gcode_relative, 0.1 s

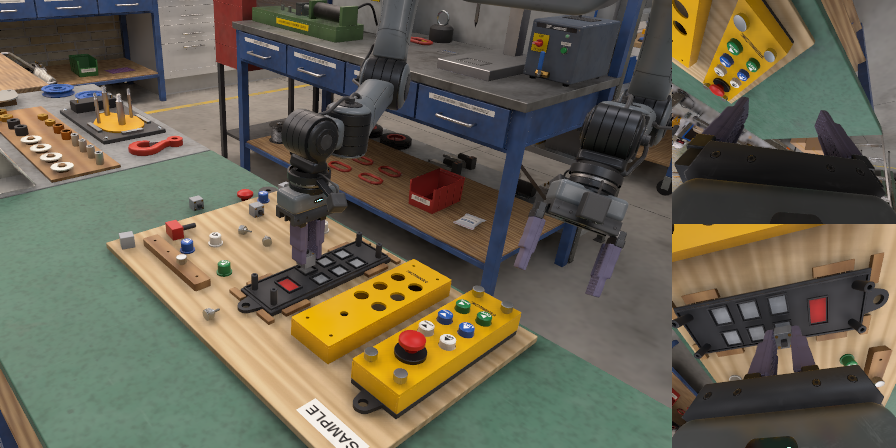R 497 -138 60, 1 0 -100, 98 -21 1, 23. L 430 250 147, 53 0 -85, -39 89 -24, 94. Base. Camera 1164 383 565, -73 -50 -47, -59 81 5

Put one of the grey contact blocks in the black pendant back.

T1 G91 G1 X-0.6 Y1.3 Z-0.1 A0.0 B0.0 C0.0 S0.0
